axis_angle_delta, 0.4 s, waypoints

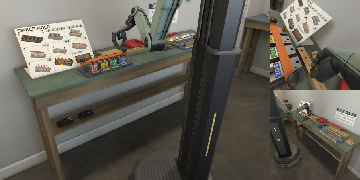R 289 -569 951, 2 -2 -100, 88 -48 3, 12, tips 20 41 148, 30 71 149, 8 73 150, -14 51 67. Base. Camera 336 900 1420, -9 -87 -49, -99 11 -1

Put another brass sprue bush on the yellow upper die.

position: 11.5 9.8 1.1; rotation: 0.05 -0.01 1.00 13.8; gripper: 0.0; thumb: 0.0 1.6 -0.5; index: -0.1 -0.7 -0.3; middle: 0.0 -0.9 -0.4; ring: 0.0 -0.1 0.1
base: 0.0 0.0 0.0
